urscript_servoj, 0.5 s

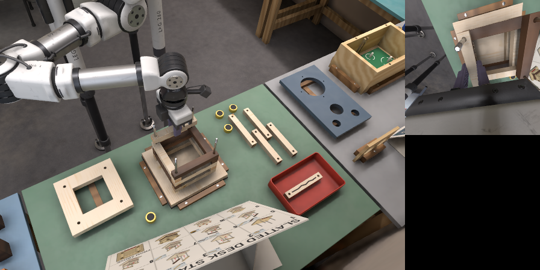R joints 73 92 -86 141 -86 91 -21, 544 -11 142, 0 0 -100, 100 -1 0, 19. Torso joints 660. Base. Camera 980 -242 841, -45 34 -83, 53 84 6
servoj([1.2732, 1.6068, -1.4994, 2.4669, -1.4927, 1.5836, -0.3633])
rq_move(210)
set_torso([0.660])
set_base([0.000, 0.000, 0.0000])

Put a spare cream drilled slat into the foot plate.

servoj([1.2722, 1.5898, -1.5537, 2.4686, -1.5458, 1.5629, -0.3625])
rq_move(166)
set_base([0.000, 0.000, 0.0001])
